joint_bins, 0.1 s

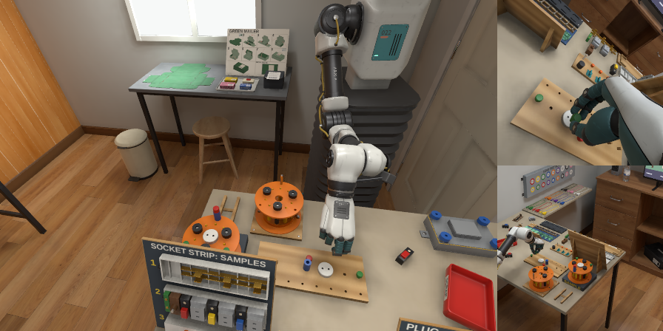R joints 31 -5 81 -10 -74 9, 607 -211 100, 0 0 -100, 99 -14 0, 8, tips 15 36 124, 24 59 125, 7 58 125, -9 41 58, -21 40 52. Torso joints 387. Base. Camera 978 -398 685, -76 -6 -65, -5 100 -4

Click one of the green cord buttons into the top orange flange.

122 135 147 135 116 127 0 128 128 128 128 128 128 128 128 128 128 128 128 128 129 127 128 128 128 128
